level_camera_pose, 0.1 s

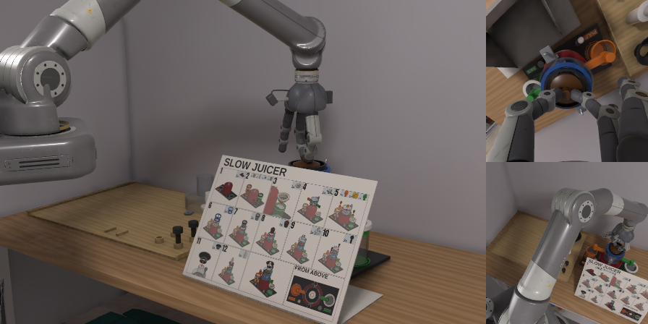R 151 334 1542, 0 100 0, -24 0 97, 13, tips 0 -20 175, 30 100 175, 0 16 177, -30 95 177. Base. Camera 595, 0 22 97, 100 2 0
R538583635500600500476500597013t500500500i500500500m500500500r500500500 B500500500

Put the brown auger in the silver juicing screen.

R538585635500600500476500597000t500521491m500469485
